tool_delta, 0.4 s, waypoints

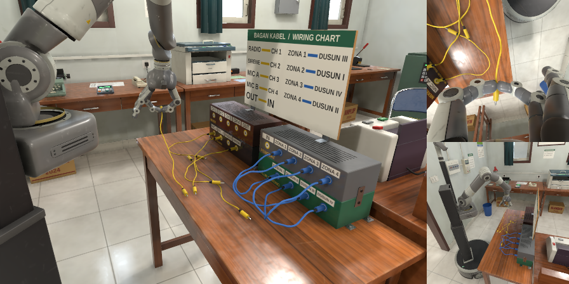R -207 312 1102, -10 99 9, -98 -8 -20, 0, tips 0 -13 158, 30 98 175, 0 8 160, -30 99 175. Base. Camera 494, 0 37 93, 100 0 0

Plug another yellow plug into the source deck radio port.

R442498406501500522500t500509495i500496502m500486492r500498501 B500500500
